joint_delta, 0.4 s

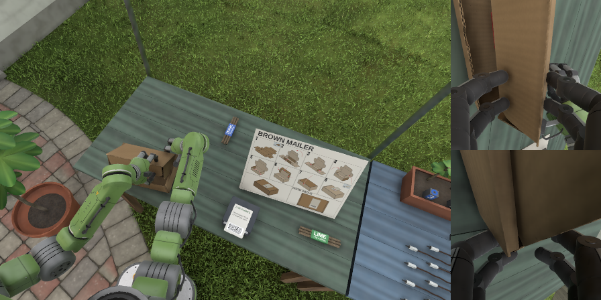R joints -5 27 42 15 57 -83 -65, 678 -18 47, 21 53 -82, 1 84 55, 20, tips 19 -18 147, 18 19 146, -18 18 146, -18 -19 147. L joints -30 -19 58 82 20 -110 -120, 535 18 150, 56 0 -83, 83 -1 56, 41, tips 18 29 146, 18 -28 146, -18 -27 146, -18 29 145. Torso joints 776. Base. Camera 175 -336 1079, 48 8 -88, 22 -97 3

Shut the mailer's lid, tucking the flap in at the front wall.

R500502497499499502500501t499500500i500500500m500501500r500500500 L447409395607295740483500t500501500i500500500m500500500r500500500 B500500500
